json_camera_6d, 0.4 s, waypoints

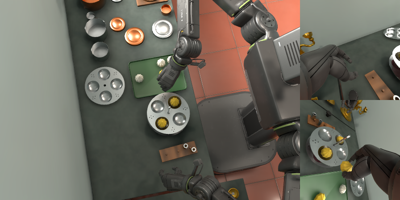R 63 -61 1314, -18 17 97, -48 84 -24, 16, tips 13 19 104, 13 58 105, 6 37 57, -9 34 52, -18 34 47. L 67 255 1249, -9 -20 98, 98 -19 5, 17, tips 13 -19 104, 13 -60 105, 5 -37 62, -9 -33 56, -18 -33 50. Base. Camera 1402, 0 -27 -96
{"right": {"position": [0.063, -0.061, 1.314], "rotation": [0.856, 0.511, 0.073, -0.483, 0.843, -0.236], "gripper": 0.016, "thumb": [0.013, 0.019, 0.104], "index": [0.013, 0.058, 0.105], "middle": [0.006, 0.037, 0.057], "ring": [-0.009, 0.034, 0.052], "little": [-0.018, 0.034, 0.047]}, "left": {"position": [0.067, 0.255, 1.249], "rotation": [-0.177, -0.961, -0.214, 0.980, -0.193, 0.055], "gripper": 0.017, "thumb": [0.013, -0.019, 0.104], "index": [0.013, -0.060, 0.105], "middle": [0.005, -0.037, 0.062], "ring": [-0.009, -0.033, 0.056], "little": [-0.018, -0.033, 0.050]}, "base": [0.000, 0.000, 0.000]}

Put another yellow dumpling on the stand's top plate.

{"right": {"position": [0.110, 0.026, 1.274], "rotation": [0.858, 0.509, 0.070, -0.481, 0.844, -0.238], "gripper": 0.001, "thumb": [0.013, 0.024, 0.104], "index": [0.013, 0.054, 0.105], "middle": [0.006, 0.037, 0.057], "ring": [-0.008, 0.034, 0.052], "little": [-0.018, 0.034, 0.046]}, "left": {"position": [0.067, 0.254, 1.249], "rotation": [-0.178, -0.961, -0.212, 0.980, -0.194, 0.055], "gripper": 0.017, "thumb": [0.013, -0.018, 0.104], "index": [0.013, -0.060, 0.105], "middle": [0.005, -0.037, 0.062], "ring": [-0.009, -0.033, 0.056], "little": [-0.017, -0.033, 0.050]}, "base": [0.000, 0.000, -0.001]}
